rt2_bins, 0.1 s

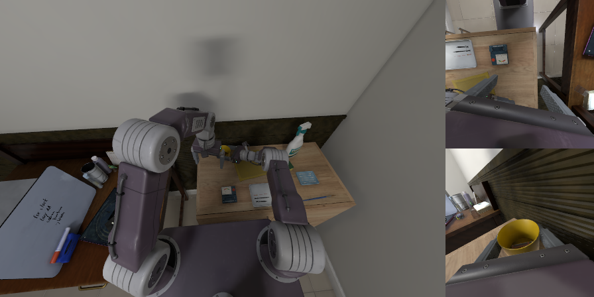R 632 -54 48, 50 81 -32, 85 -53 0, 82. L 430 21 216, 0 0 -100, 30 95 0, 110. Camera 20 -8 802, 65 -5 -76, -9 -100 0

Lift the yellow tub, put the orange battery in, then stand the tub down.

0 128 128 126 128 128 128 74 128 128 128 128 128 128 0
